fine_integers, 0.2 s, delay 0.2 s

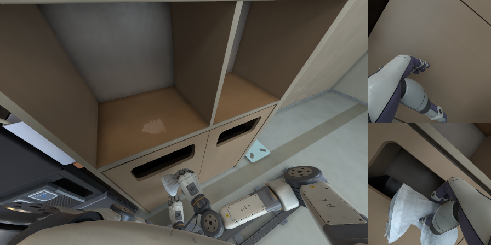R 335 85 729, 53 47 -71, 53 47 70, 12, tips 16 25 124, 22 52 126, 4 51 128, -13 49 122, -28 49 109. L 280 105 441, 41 43 -81, -85 -16 -51, 96, tips 15 12 123, 21 -106 124, 4 -106 125, -13 -107 122, -28 -104 102. Base. Head 11 46. Camera 129 16 1312, 68 14 -72, 20 -98 0
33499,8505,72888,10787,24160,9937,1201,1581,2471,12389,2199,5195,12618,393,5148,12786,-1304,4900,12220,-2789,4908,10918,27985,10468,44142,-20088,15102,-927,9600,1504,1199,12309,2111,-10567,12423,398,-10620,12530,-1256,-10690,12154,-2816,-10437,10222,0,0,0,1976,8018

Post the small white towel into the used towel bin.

33317,8217,71692,10526,23780,10582,0,2066,7041,10222,1735,2343,11070,532,3413,11752,-1255,4688,12119,-2781,4905,10919,27971,10438,44147,-20081,15097,-930,9600,1503,1195,12310,2112,-10563,12425,398,-10617,12531,-1257,-10692,12153,-2817,-10435,10224,-3,6,-1,1987,8018
